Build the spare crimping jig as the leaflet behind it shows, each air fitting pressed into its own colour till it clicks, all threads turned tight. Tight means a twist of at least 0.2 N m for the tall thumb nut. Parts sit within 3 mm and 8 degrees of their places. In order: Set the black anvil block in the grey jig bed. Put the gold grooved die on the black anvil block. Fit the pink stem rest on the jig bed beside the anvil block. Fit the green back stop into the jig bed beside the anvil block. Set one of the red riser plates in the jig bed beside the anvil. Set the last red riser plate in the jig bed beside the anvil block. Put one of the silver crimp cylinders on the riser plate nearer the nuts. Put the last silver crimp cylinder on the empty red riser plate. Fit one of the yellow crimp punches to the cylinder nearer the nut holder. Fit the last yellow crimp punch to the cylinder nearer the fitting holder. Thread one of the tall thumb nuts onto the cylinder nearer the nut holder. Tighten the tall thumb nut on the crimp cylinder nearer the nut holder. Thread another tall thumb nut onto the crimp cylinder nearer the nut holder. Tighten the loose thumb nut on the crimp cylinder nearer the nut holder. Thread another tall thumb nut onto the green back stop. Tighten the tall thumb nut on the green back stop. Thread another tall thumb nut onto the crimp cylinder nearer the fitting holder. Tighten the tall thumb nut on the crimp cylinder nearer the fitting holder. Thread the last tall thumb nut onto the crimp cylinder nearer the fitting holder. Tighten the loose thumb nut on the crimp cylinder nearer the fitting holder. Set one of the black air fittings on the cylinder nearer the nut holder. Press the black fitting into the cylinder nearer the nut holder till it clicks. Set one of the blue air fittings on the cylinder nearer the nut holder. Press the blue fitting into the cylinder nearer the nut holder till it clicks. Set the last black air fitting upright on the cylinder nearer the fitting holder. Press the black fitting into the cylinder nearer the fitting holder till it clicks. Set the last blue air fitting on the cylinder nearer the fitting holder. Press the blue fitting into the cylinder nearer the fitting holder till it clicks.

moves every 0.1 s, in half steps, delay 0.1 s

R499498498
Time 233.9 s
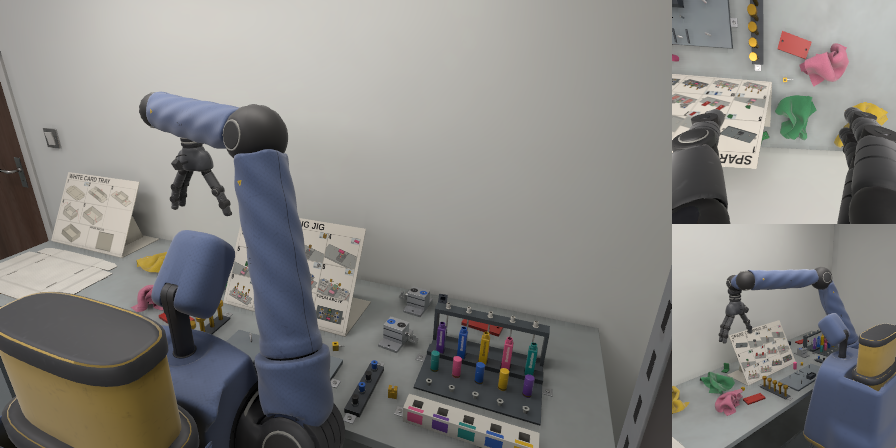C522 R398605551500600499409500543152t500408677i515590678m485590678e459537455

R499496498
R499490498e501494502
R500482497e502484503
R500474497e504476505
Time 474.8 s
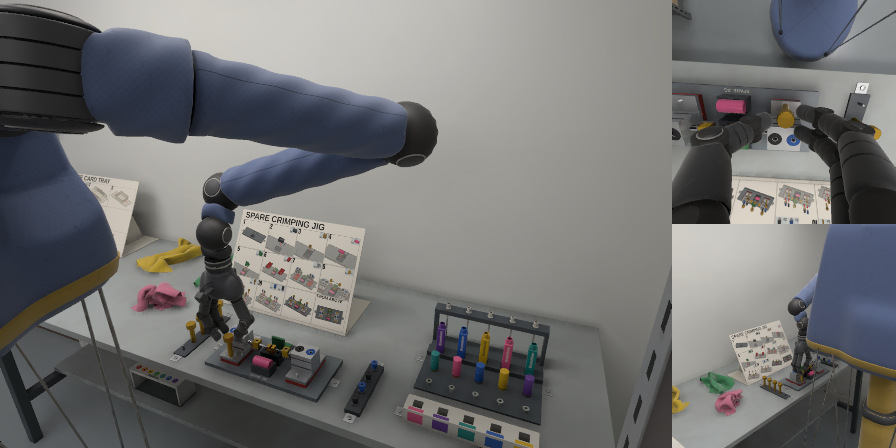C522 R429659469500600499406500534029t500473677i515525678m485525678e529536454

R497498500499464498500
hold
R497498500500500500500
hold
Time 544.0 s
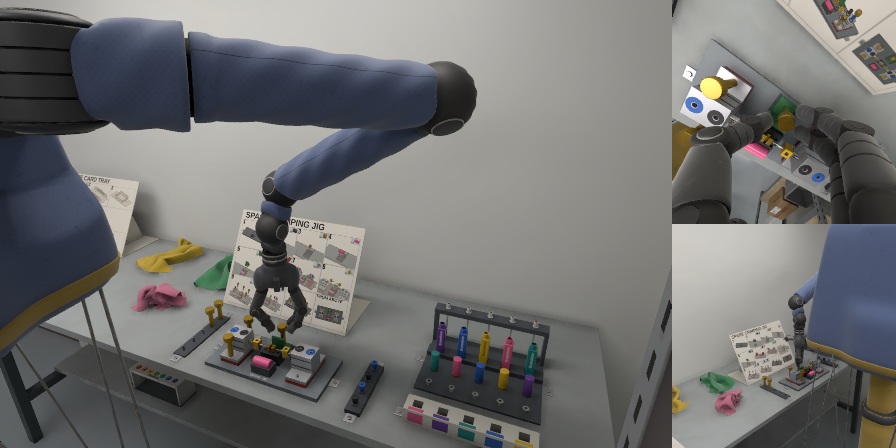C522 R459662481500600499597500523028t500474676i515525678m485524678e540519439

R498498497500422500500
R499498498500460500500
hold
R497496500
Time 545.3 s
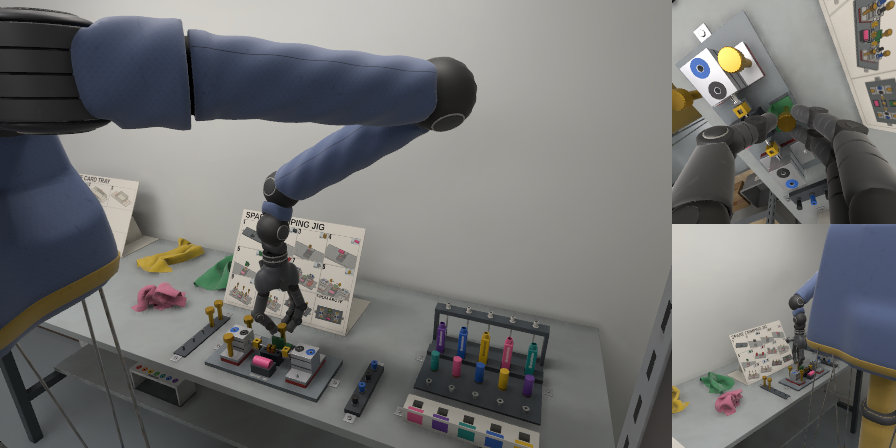C522 R459662480499600498589502546015t500481676i515518678m485519678e540517439

R496496501499592498500t500518491i500486494m500485493
R497496502500600497500t500520491i500484494m500483493e506514485
R498496501502600499500t500520490i500483493m500482492
R498496501500600500500t500523489i500481492m500479492
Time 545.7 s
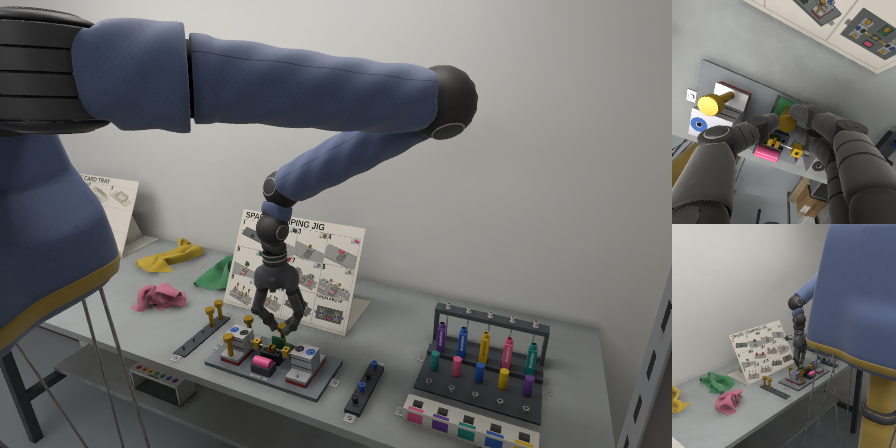C522 R459662481500600498598500481012t500483675i515516677m485518677e540520438

R498496501500600500500e505510484
R497496500499600498500m500480492
R497496500499600498500t500522489i500482493
R499496498499600498500t500521490i500483493m500481492
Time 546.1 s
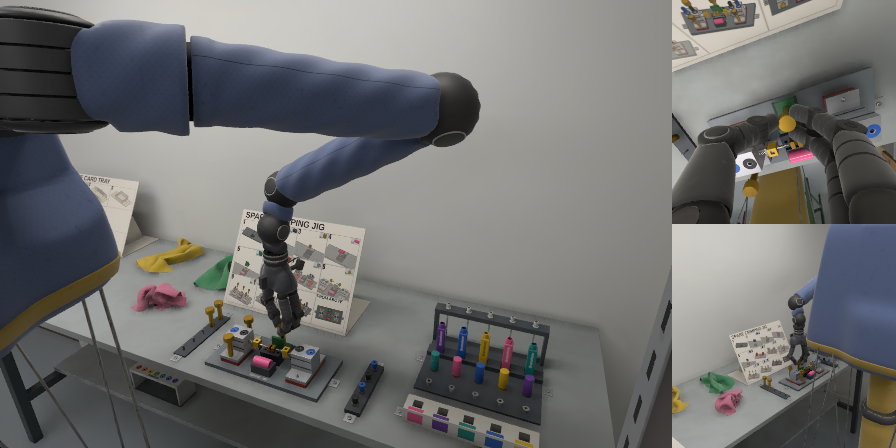C522 R459662482499600498561499421011t500483675i515516677m485518677e540523436

R499496498500602500500m500482493e506512478
R499496498502602499500t500520491i500484494
R498496497500600497500
R498496497499600498500i500485494m500483493e503512485
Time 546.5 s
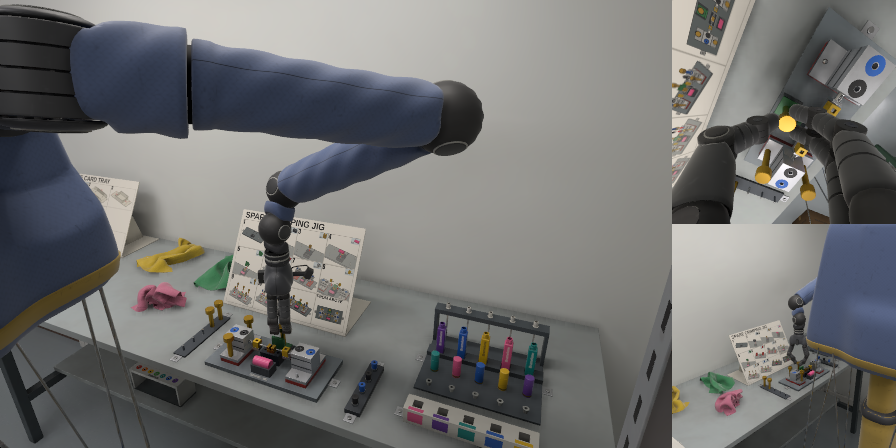C522 R460662482499600499493498400011t500483675i515516677m485518677e541526432

R498496497500600500500
R498496497500600500500t500518492i500487495m500485494e504510482
R498496497500600500500
R496496498499600498500t500517493i500488495m500486495
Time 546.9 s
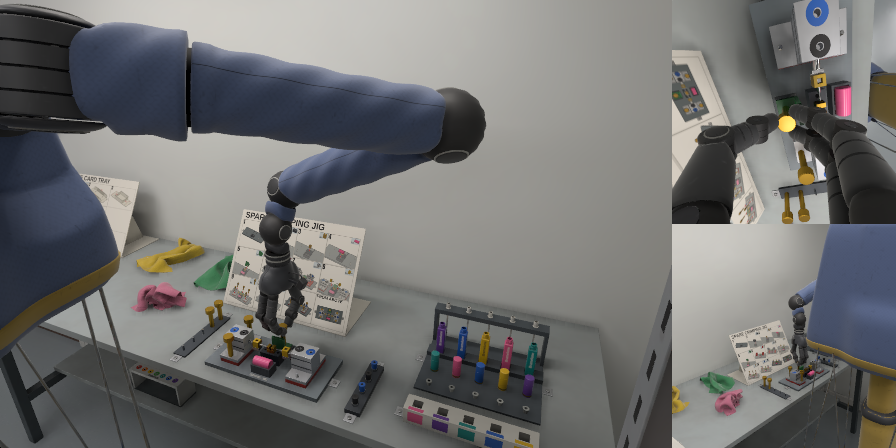C522 R460662481499600498428498430011t500483675i515516677m485517677e541528430

R496496498499600498500t500516493e503512485
R496496498499600498500
R496496498502602499500i500489495m500487495e502510483
R496496498502602499500t500515494i500489496
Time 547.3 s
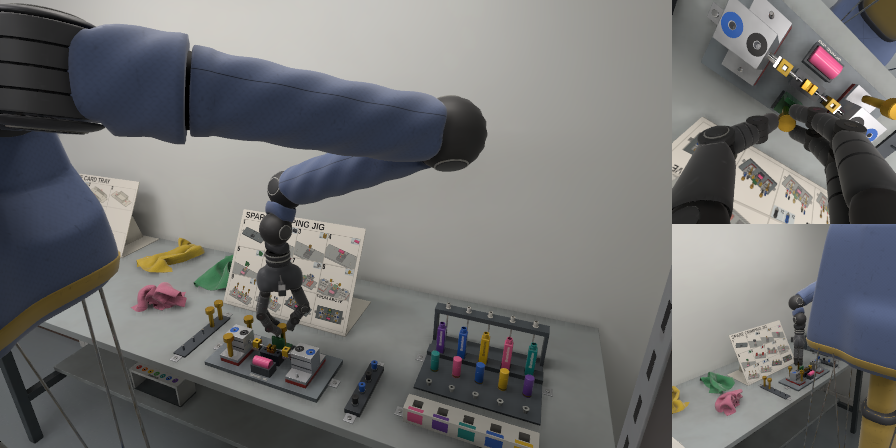C522 R460662481499600498400499495012t500482675i515516677m485517677e542531428

R496496498500600500500e502508486
R496496498500600500500i500490496
R496496498499600498500t500514494m500488496
R496496498499600498500e501510489
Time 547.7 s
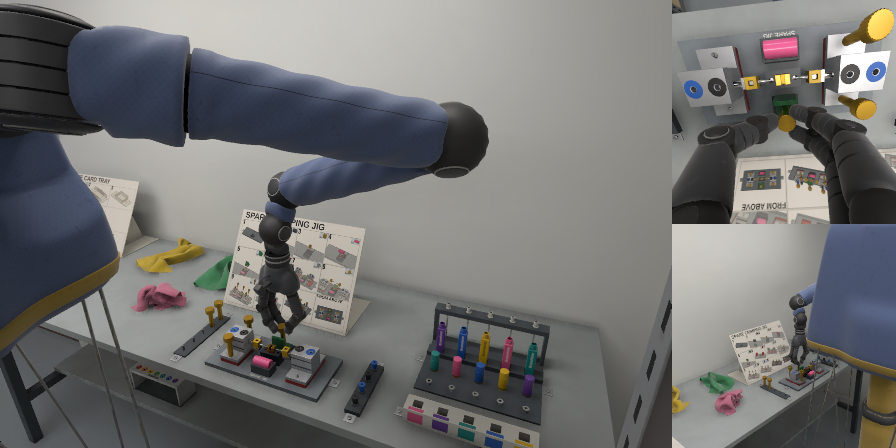C522 R460662480499600498423500563012t500482675i515516677m485518677e542533425

R494496499500600500500
R494496499502600499500t500513495i500491497m500489496e502508486
R494496499499600498500
R494496499499602498500t500512495
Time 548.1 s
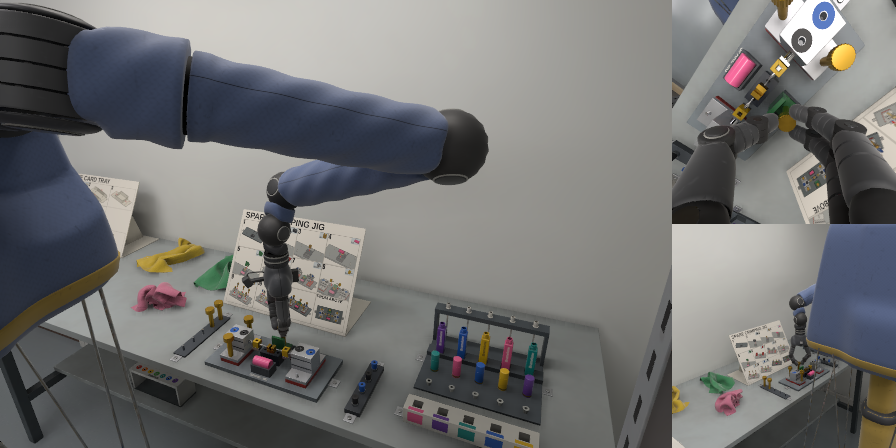C522 R459662480499600499484501599012t500482675i515516677m485518678e542536424

R496496501500602500500i500492496m500490496e502508486
R496496501502598499500t500511495
R497496500500568500500i500493497
Rt500512495i500492497
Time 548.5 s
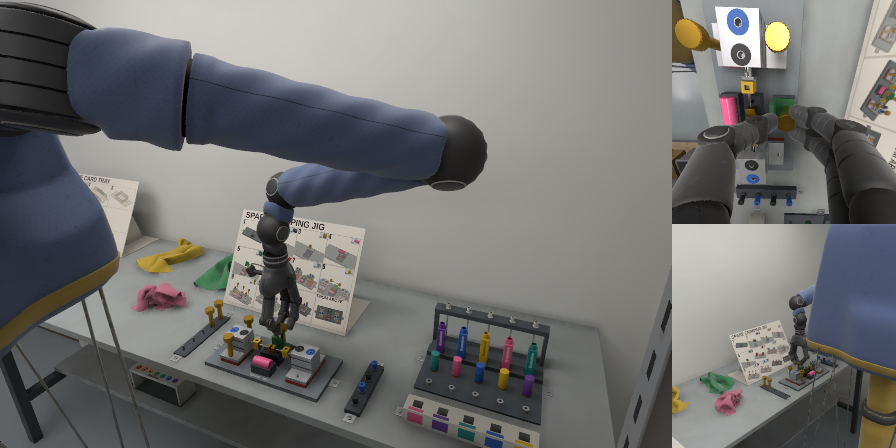C522 R459662480499600498551502586012t500482675i515516677m485518677e541538423

R499496498500506500500t500514494i500490496m500488495
Rt500515494i500489496m500487495
hold
Rt500513495i500491497m500489496
R499496498499492498500t500505498i500496499m500495499
